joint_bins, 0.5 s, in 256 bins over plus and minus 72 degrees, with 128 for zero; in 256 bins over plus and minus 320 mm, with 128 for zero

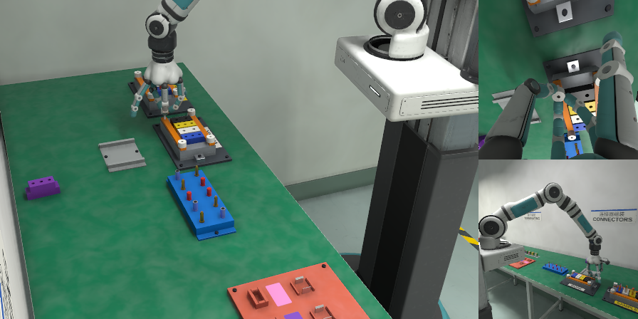R joints 30 55 85 0 40 -150, 583 -304 83, 0 0 -100, -50 87 0, 18, tips 0 -16 145, 100 -32 140, 10 14 146, -10 14 146, -89 -29 145. Torso joints 783. Base. Camera 797 1233 884, -23 -81 -53, -97 26 3

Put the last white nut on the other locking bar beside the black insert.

128 130 127 128 127 128 5 128 128 128 128 128 128 128 128 128 128 128 128 128 128 128 128 128 128 128
